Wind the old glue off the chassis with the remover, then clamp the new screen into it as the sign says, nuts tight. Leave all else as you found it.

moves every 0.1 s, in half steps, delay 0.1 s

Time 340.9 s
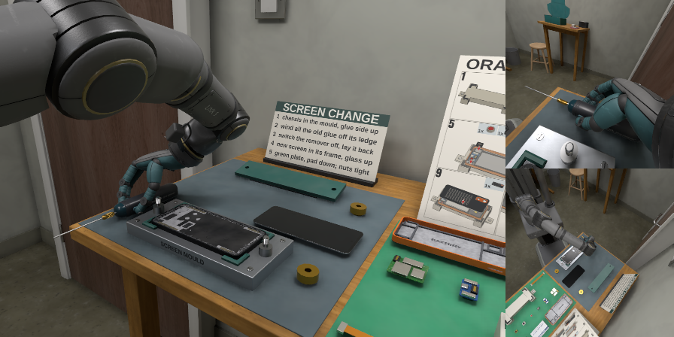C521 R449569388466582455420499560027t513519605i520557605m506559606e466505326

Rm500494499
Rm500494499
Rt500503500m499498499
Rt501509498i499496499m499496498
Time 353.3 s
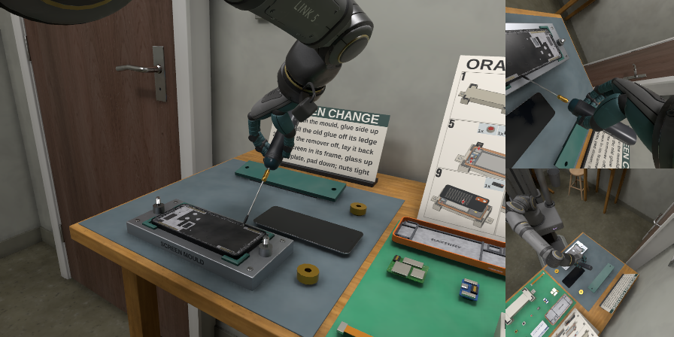C521 R508544387521593531417500555021t512521604i519555605m505555605e476487299

R497498503
R497498503
hold
R496498500
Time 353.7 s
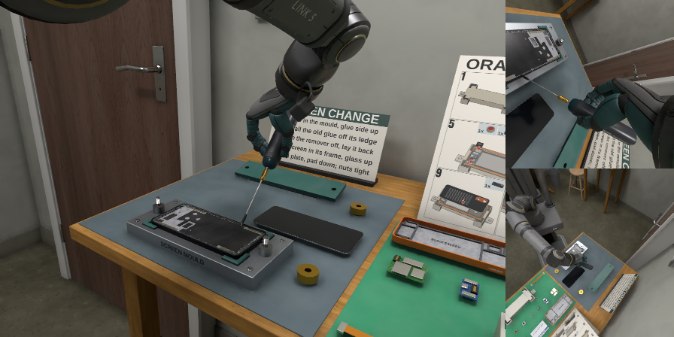C521 R508544388521593531417500555021t512521604i519555605m505555605e475487299

R496498500
R495498502
hold
R497498503
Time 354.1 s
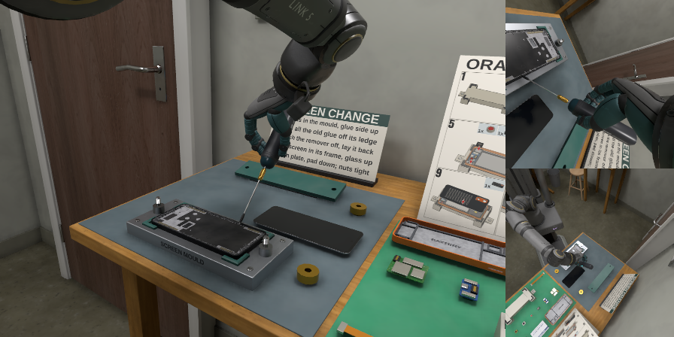C521 R507543388521593531417500555021t512521604i519555605m505555605e475486299

R497500503
R495500502
R495500502
R496498500
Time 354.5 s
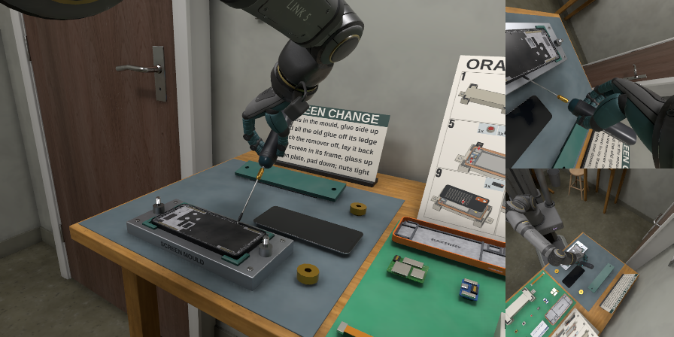C521 R506544389521593531417500555021t512521604i519555605m505555605e475486300

R496498500
R496498500
R497498503
R497498503
